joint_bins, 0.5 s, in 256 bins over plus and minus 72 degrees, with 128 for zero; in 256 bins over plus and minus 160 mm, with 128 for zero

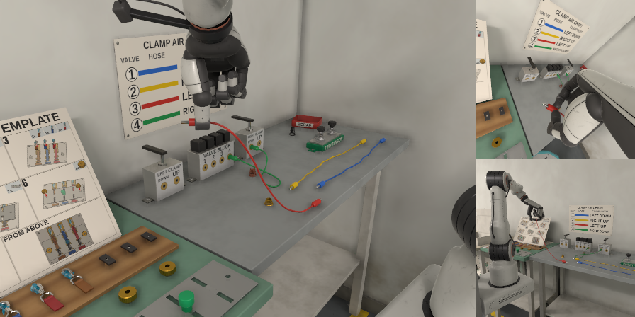R joints -43 -2 98 -69 99 60, 500 219 264, 2 -1 -100, 73 -68 2, 0, tips 24 54 153, 27 80 155, 9 64 89, -14 61 80, -31 59 73. Torso joints 430. Base. Camera -45 627 479, 69 -62 -38, -67 -74 0

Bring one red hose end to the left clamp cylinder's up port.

136 148 118 126 134 147 0 128 128 128 128 128 128 128 128 128 128 128 128 128 128 128 128 128 128 128
